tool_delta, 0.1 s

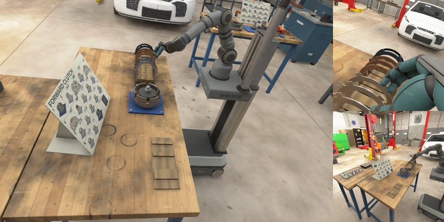R 33 596 1245, -51 86 8, -8 -14 99, 30, tips 13 18 104, 20 60 105, 5 60 105. Base. Camera 1660, 11 63 77, 99 -17 0

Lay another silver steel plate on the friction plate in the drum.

R480506537502500505501t500500500m500499500
